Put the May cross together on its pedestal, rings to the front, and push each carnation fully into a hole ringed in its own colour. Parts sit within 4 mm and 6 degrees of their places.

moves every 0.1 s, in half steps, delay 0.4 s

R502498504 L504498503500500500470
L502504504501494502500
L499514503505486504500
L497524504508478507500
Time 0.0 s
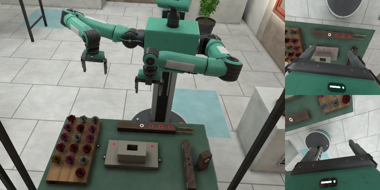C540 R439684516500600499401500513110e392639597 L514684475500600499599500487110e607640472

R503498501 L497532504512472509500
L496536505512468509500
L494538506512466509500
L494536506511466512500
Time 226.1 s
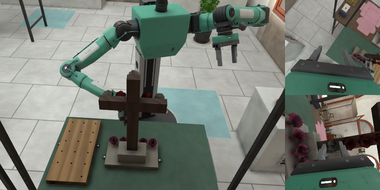C540 R496713440537500407502400500044e398695537 L602631469520586453408500461072e661606552

R505468563
R503482535
hold
hold
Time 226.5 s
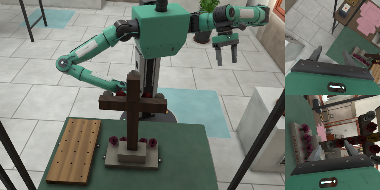C540 R497706461537500407502400500080e392688542 L602631469520586453408500461072e661606552

R501498502
hold
hold
hold
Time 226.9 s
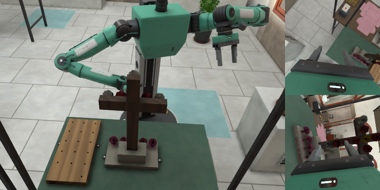C540 R498703467537500407502400500080e390686543 L602631469520586453408500461072e661606552

hold
hold
hold
hold
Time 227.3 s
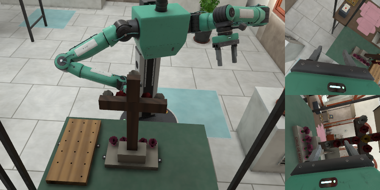C540 R498703467537500407502400500080e390686543 L602631469520586453408500461072e661606552

hold
hold
hold
hold
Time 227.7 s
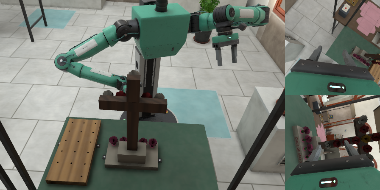C540 R498703467537500407502400500080e390686543 L602631469520586453408500461072e661606552

done
